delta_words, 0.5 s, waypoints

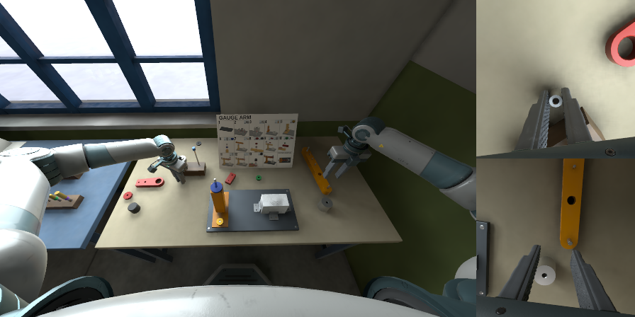R 420 594 399, 0 100 0, 100 0 2, 46. L -302 718 449, 0 100 0, -89 0 45, 19. Base. Head 0 50. Camera 735, 0 77 64, 100 0 0

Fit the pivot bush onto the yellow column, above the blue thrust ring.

R right 0 ccw 1 L right 8 up 31 near 5 tipaway 0 close 19 B500500500 E500500
